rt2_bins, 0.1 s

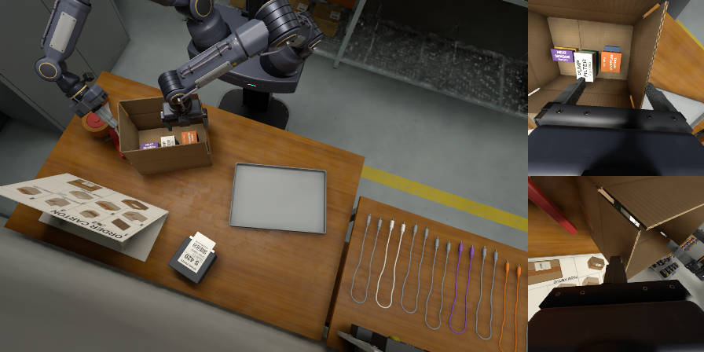R 549 -309 1005, 22 67 -71, -52 69 50, 0. L 478 -70 1015, -3 -2 -100, -46 89 0, 110. Base. Camera 888 269 1937, -33 -4 -94, -30 95 6

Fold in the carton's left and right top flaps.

0 124 135 125 128 128 128 255 132 119 126 128 128 128 0 128 128 128
